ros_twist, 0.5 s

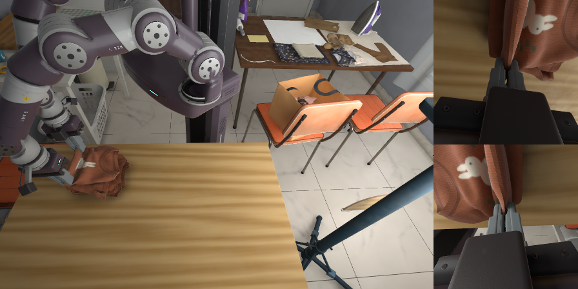R 411 -40 883, -5 16 -99, 79 -60 -13, 7. L 493 59 885, -16 2 -99, -74 65 13, 8. Base. Camera 433 601 1528, -48 -41 -78, -72 69 8

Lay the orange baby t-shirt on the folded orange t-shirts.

right_twist: {linear: {x: 0.002, y: -0.001, z: 0.001}, angular: {x: 0.00, y: 0.00, z: 0.00}}
right_gripper: {position: 0.022}
left_twist: {linear: {x: 0.002, y: -0.001, z: 0.000}, angular: {x: 0.00, y: 0.00, z: 0.00}}
left_gripper: {position: 0.017}
cmd_vel: {linear: {x: 0.000, y: 0.000}, angular: {z: 0.000}}
